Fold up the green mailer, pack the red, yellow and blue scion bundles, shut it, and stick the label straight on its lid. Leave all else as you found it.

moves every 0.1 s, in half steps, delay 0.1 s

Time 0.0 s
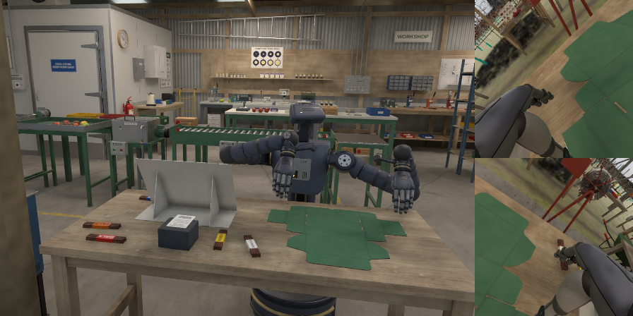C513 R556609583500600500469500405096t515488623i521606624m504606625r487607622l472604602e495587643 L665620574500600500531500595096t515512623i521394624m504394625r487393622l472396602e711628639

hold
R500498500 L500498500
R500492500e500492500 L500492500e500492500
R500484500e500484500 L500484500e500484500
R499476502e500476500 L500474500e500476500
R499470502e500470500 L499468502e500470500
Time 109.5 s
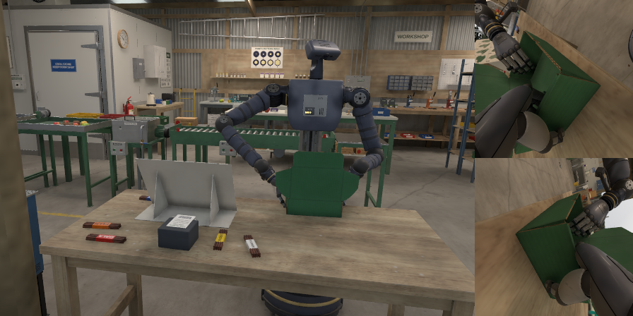C513 R564644633507584445600493502004t516540623i521559625m505559624r487557622l473559609e487558698 L623644628495591459597495478025t515470623i521429625m504432624r488434621l472432609e693599703

L508504499504504508500t502483495i500514497m500503499r500502500l500501500
L508504499504504508500
L508504499504504508500t502482495i500516496m500505499l500502500
L508502499504504508500t502482494i500517495
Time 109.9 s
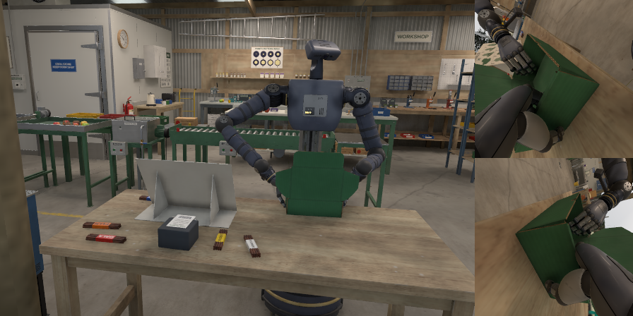C513 R564644633507584445600493502004t516540623i521559625m505559624r487557622l473559609e487558698 L624644628489591461597501475022t515468623i520430626m504432624r488436621l472433609e694598703

L508502499504506508500
L508502499502506507500t502481493i500519494m500507497r500501500
L507502498502504507500t502480493i500521494m500508497r500502500l500501500
L506500500
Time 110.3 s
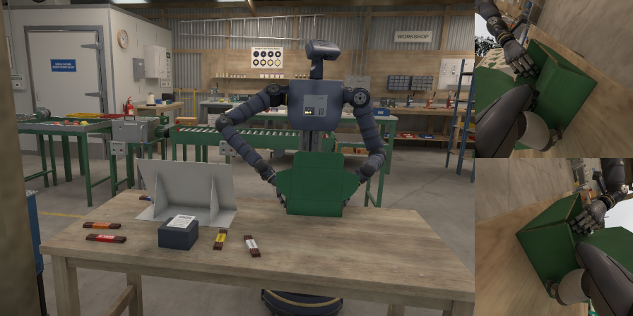C513 R565644633507584445600493503004t516540623i521559625m505559624r487557622l473559609e487558698 L625644628482591463596508471017t515465622i520431625m504434624r488436621l472435609e696597702

L503500500500502503500t502481492i500519494m501507498l500501500
Lt503480492i500518494r500502500l500502500
Lt503480492i499517494m500505499
Lt503479491m500504499l500502500
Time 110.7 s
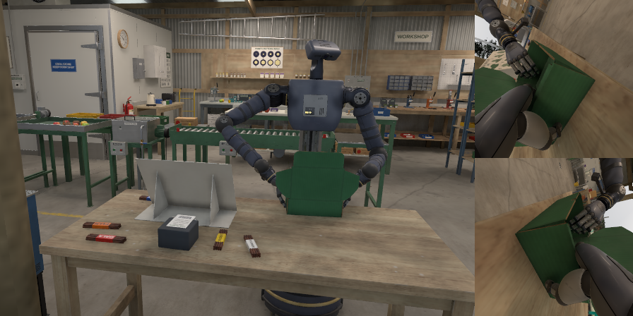C513 R565644633507584445600493503004t516540623i521559625m505559624r487557622l473559609e487558698 L626645628480591464595509471005t515460621i521440624m505440623r488439621l472436609e697597702

Lt503479490i499515494m500504499r500502500l500502500
Lt503478491m500504499l500502500
Lt503480492i500515495r500502500l500502500
L494500500493500502500t503483493i499513495m500503499
L494504500486500501500t503486494i499512496
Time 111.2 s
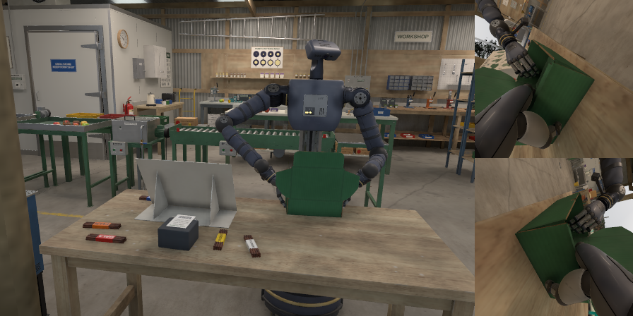C513 R564644633507584445600493503005t516540623i521559625m505559624r487557622l473559609e487558698 L626644628480591463595509471004t515460622i522440624m504441623r488441621l472439609e697597703

L493508502483502501500t502487495i499511496m500502499
L494510500482502503500t502488495
L496514499485502503500t502488496i499509497
L497518497486500501500t502489496
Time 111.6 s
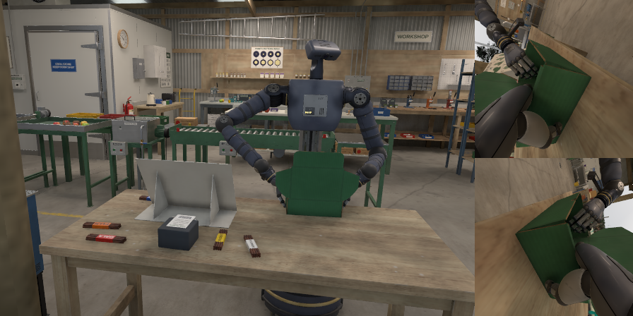C513 R564644634507583445600493503005t516540623i521559625m505559624r487557622l473559609e487558698 L625645627478585452595508470005t515461622i521441624m504441623r488442621l472440609e697597707

L500524497486500501500t501486495i499507498m500501500
L501528498486502501500t500487495
L501530498m501500500
L501528498
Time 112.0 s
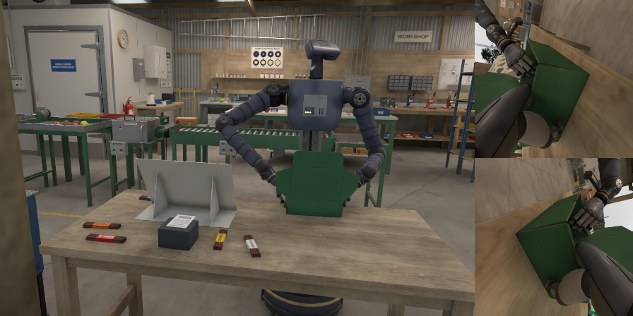C513 R564644634507583445600493502005t516540623i521559625m505559624r487557622l473559609e488558698 L625645627478582448595507470005t517460622i521441624m504441624r488442621l472440609e697597709

L500524500
L499520502493504499500m499501500
L497512503497504500500
L496504505500504500500
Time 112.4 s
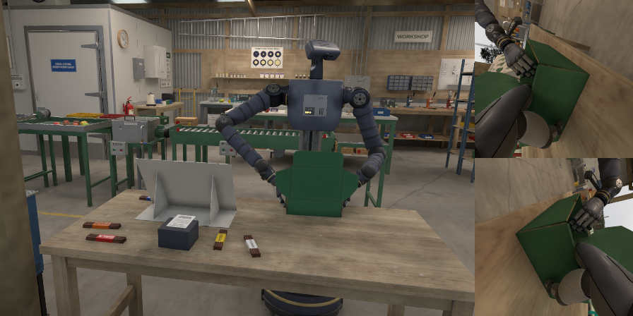C513 R564644634507583445600493502005t516540623i521559625m505559624r487557622l473559609e488558698 L625645627478583449595507470005t517460622i520440625m505441624r488442621l472440609e697597708

hold
L495504503
hold
hold
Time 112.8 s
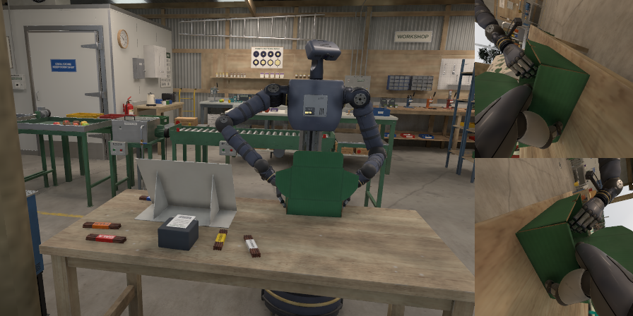C513 R564644634507584445600493503005t516540623i521559625m505559624r487557622l473559609e487558698 L625644627478584450595506469005t517460622i520440625m504441624r488442621l472440609e698597708

R503504497500500500500 L495502503500502500500
R503502497502498501500t501511496i500493498m500499500r500497499 Li500507498
R505502497502498501500t500504499i500498499r500499500 L493502502500500500500t500489496
R505502497502498501500t500499500i500501500m500501500r500501500l500501500 L493502502501500498500t500492497i500505498
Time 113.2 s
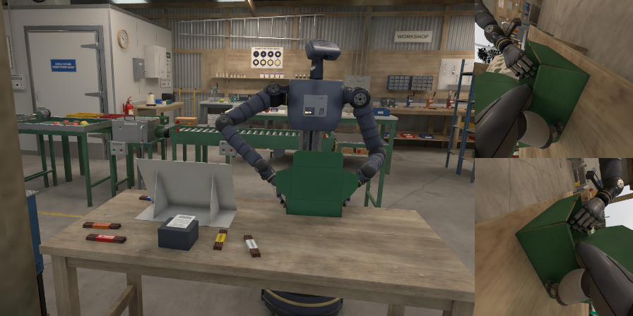C513 R564644634507584446600494503005t516540623i521559625m505559624r487557622l473559609e487558698 L625644627479584450595506469005t517460622i520440625m504441624r488442621l472440609e698597708

R507500498503498500500t500498500i500502500m500502500r500502500l500502500 L493500502501500498500t500497499i500502499m501500500
R507500498504498501500t500501500i500501500m500501500r500501500l500501500 L492500501503500500500t500501500i500499500m500499500r500499500l500499500
Rt500501499i500501500m500502500r500502500l500502500 L493500499504500498500t500501500i500498500m500498500r500498500l500498500
R504500498502500501500t501499499i500504500m500504500r500504500l500504500 Lt500499499i500499500m499499500r500499500l500499500
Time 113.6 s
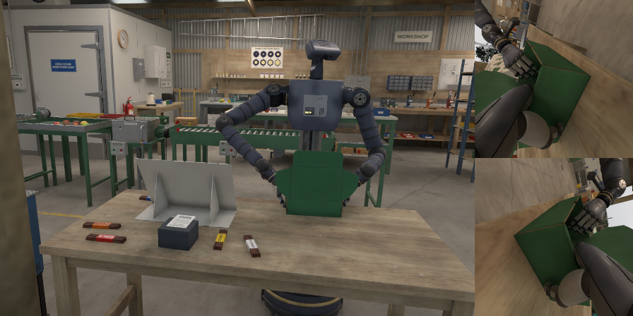C513 R565644634507586449600495504011t515535624i521561625m505560624r487558622l473561609e488558696 L625644627480585452595505470007t517463623i520440625m504441624r488441621l472440609e697597707

R504500498504498501500t501493499i500506500m500506500r500509500l500509500 L496498499501500498500t500500499i500498500m500498500r500498500l500498500
R504498498504498501500t500493500i500504500m500503501r500507500l500506500 L496498499504500498500t500502499i500496500m500496500r500496500l500496500
R504498498t500490501i500506500m500506501r500508500l500507500 L496498499504500498500t499510501i500492501m500492501r500490500l500491500
R503496500504498501500l500505500 L498496499504500498500t499511502i500495501m500495501r500493500l500492500
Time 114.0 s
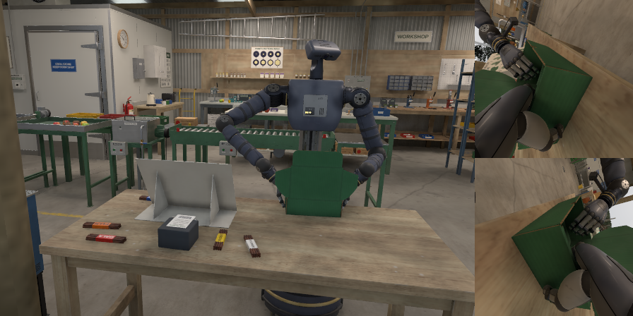C513 R566644634506587451600496505023t516528623i521566625m505566625r487567622l473568609e488557695 L624644627482587454595504470014t516465622i520436625m504437624r488437621l472436609e696598706

R503476500512500502500t500494501i500505500m499506500r500505500l500506500 L498476499508498496500t499511502i500493500m500493501r500492500l500491500
R503452497516502503500i500504500r500504500l500504500 L498452499515498494500i500496500l500495500
R501434496521502502500t500497500i500504500m500505500r500504500l500504500 L498434496521498491500t500506500i500494500m500493500r500494500l500494500
R498426496524502502500t500497500i500504500r500504500l500504500 L498426496523498491500t500503500i500497500m500497500r500497500l500497500
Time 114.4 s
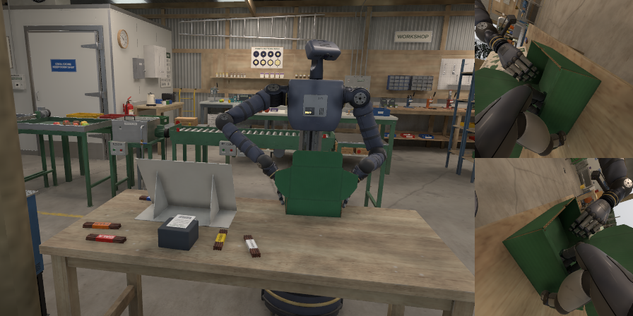C513 R566639634505590457600496505036t515521624i521572625m504572625r487572622l473574609e488554693 L624639627484590459596504471033t515477624i521429625m504429625r488429621l472426609e696597702

R487430500521502502500t500497500m500503500 L498432496521498494500t500504500i500496500m500496500r500496500l500496500
R471444507517500501500 L498448499517498496500
R446466517510500501500i500501500 L500472500
R425484523 L499490502504500498500
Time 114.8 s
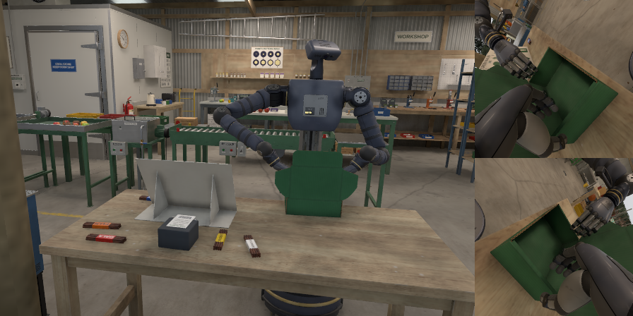C513 R562624635504596472600497503043t515518624i521576625m504576625r487576622l473578609e483545695 L624624627490596474596503474042t515482624i521424625m504424625r488424621l472421609e695596692

R414492527
R413492526
R416494526
R420492524
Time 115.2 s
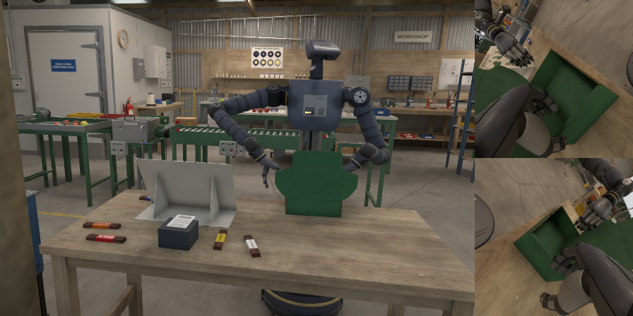C513 R543622641504596473600497503043t515518624i521576625m504576625r487576622l473578609e476540709 L624624627491596475596502473043t515482624i521424625m504424625r488423621l472421609e695596691

R433484517498502496500
R455476507496504492500t500499500m500501500r500501500l500501500
R492462488493506484500
R525448471489510475500i500501500
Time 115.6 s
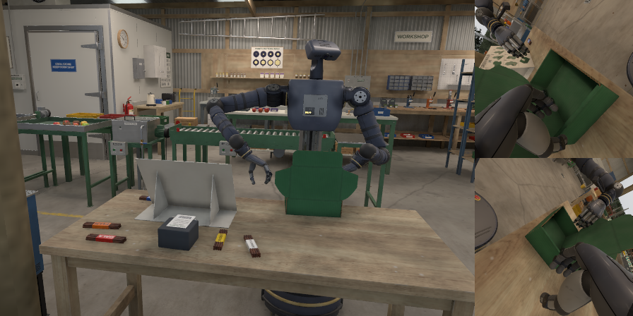C513 R532618644506596471600494502043t515518624i521576625m504576625r487576622l473578609e474537717 L624624627491596475596503473043t515482624i521424625m504424625r488423621l472421609e695596691

R545440462488512471500
R552436460486512470500
R552436460485514469500
R545436456486516470500t500499500m500501500r500501500l500501500
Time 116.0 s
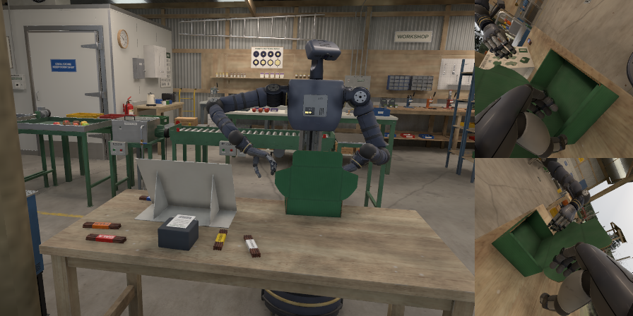C513 R542604635524588460596471495045t515517624i521577625m504577625r487577622l473579609e474538718 L624624627490596475596503473043t515482624i521424625m504424625r488423621l472421609e695596691

R533434452486520473500
R524432450487524476500i500501500
R520434449487526476500
R517436449488528477500t500499500r500501500l500501500
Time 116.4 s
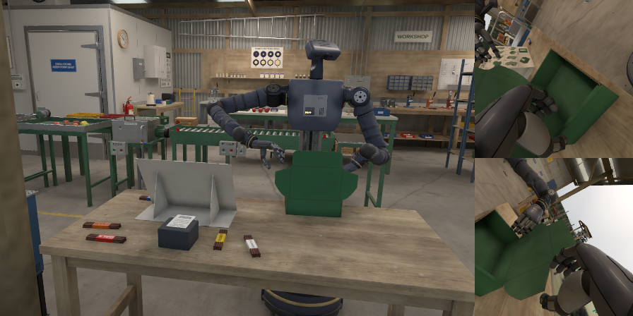C513 R548589624533578446586452484046t515516624i521577625m504578625r487578622l473580609e475540717 L624624627491596475596503473043t515482624i521424625m504424625r488423621l472421609e695596691

R506442450490530481500
R496448449492532485500t500499500i500501500m500501500
R490454453496534489500
R487458453499536489500t500499500m500501500r500501500l500501500
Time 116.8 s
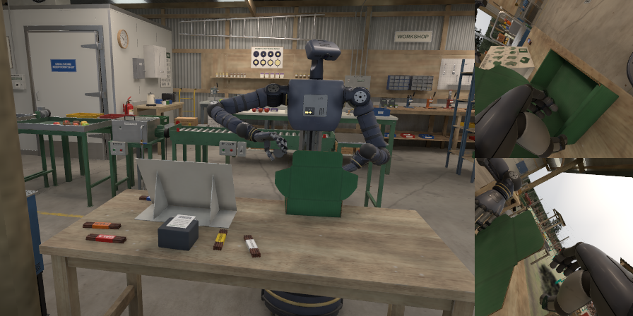C513 R549577614531570435575440471047t515516624i521578625m504578625r487579622l473581609e475542716 L624624627491596475596503473043t515482624i521424625m504424625r488423621l472421609e695596691

R484466460504534493500
R482478469508534496500t500499500i500501500m500501500
R477486475513534500500
R480496483516530503500
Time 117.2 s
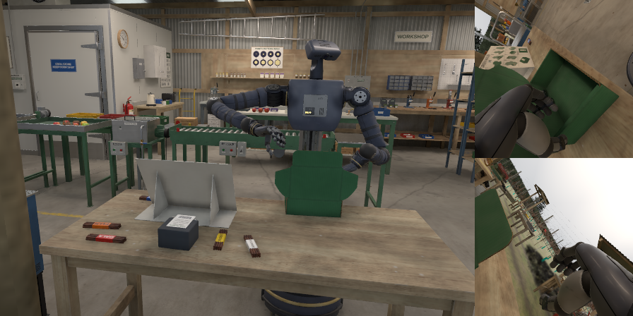C513 R544570604515571431559438449049t515515624i521579625m504579625r487579622l473581609e475531710 L624624627491596475596502473043t515482624i521424625m504424625r488423621l472421609e695596691

R486498491510518503500
R496500499
L500500500
R500500500500500500500
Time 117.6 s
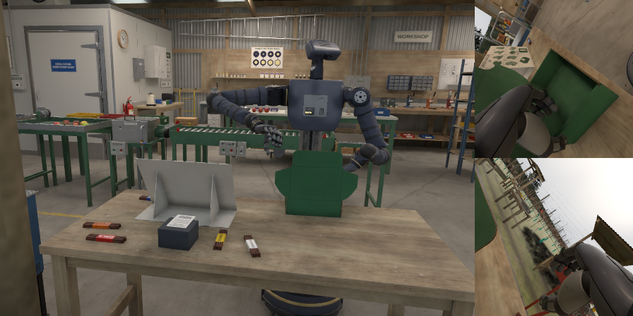C513 R542570602506576435554443439050t515515624i521579625m504579625r487579622l473582609e475527708 L624624627490596475596503473043t515482624i521424625m504424625r488423621l472421609e695596691

hold
hold
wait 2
R499498502
R499498504 L500498500
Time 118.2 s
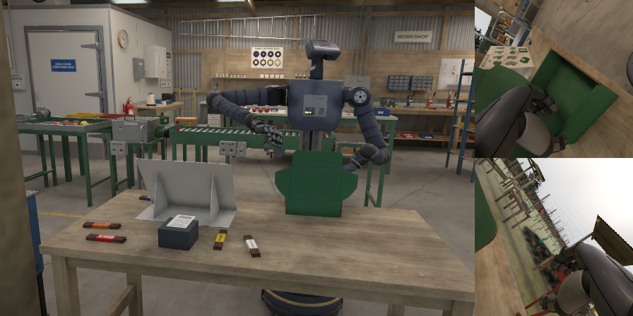C513 R542570602506576435554443439050t515515624i521579625m504579625r487579622l473582609e475527708 L624624627491596475596503473043t515482624i521424625m504424625r488423621l472421609e695596691

R499498504
hold
hold
R500500500502502501500t500499500r500501500l500501500
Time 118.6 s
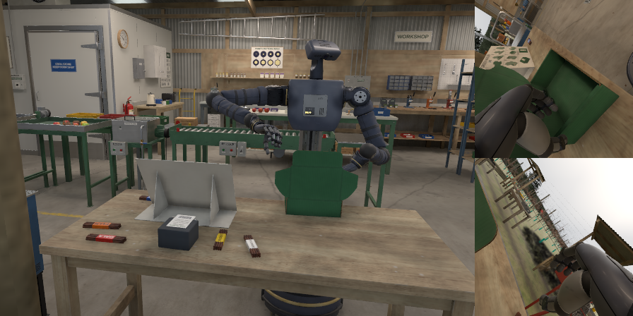C513 R541570603506576435554443439050t515515624i521579625m504579625r487579622l473582609e475527708 L624624627491596475596503473043t515482624i521424625m504424625r488423621l472421609e695596691

R495504503510508503500
R492510509523516507500i500501500m500501500
R493518518531516510500
R497522526533512510500t500499500r501501500l500501500e508460481
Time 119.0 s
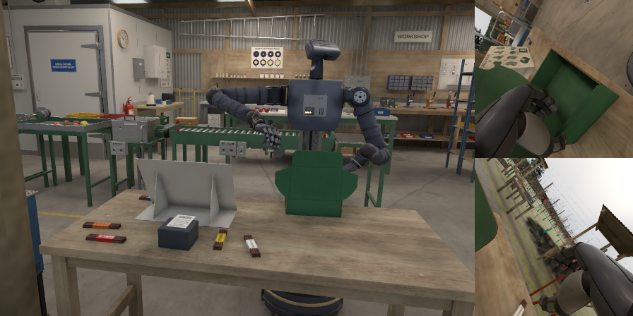C513 R540572605498584446550455426051t515514624i521580625m504580625r487580622l473582609e475520705 L624624627491596475596502473043t515482624i521424625m504424625r488423621l472421609e695596691

R501522533533508510500e509466484
R506522539535502511500i500501500m500501500r500501500 Le497502503
R511520546535496511500
R516516553535492508500t500499500r500501500l500501500
